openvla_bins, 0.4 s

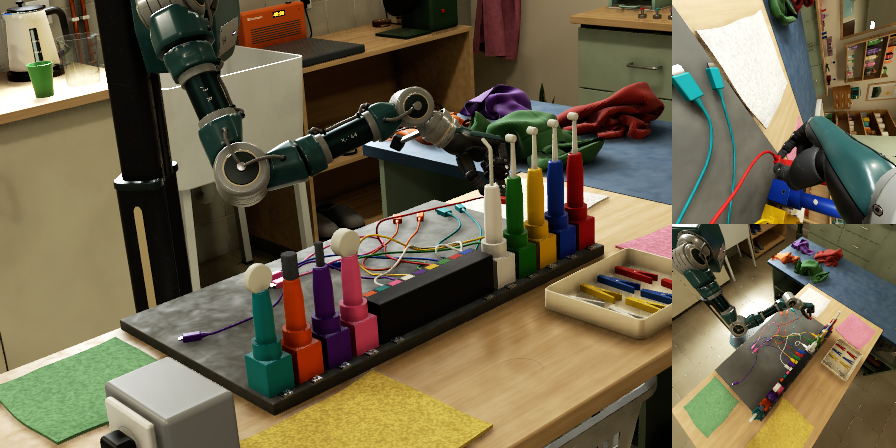R 289 -54 1899, 41 89 -18, 80 -26 54, 1, tips 14 36 124, 16 58 125, 6 45 63, -10 43 56, -22 42 51. Base. Camera 710, -8 -94 -34

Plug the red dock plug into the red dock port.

165 146 125 127 120 125 0 129 128 127 128 128 128 128 128 128 128 128 128 128 128 128 128 128 128
